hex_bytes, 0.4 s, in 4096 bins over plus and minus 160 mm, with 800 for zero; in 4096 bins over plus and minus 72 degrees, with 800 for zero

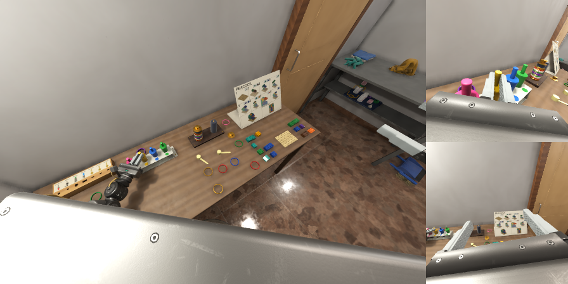R 441 233 228, -41 7 91, 88 -23 41, 110. L -412 694 397, 22 4 97, 98 1 -22, 12. Base. Head 8 55. Camera 816, 0 82 58, 100 0 0

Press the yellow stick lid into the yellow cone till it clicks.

80080080080080080000089C7FE7F47FA816801B5A800800800800800
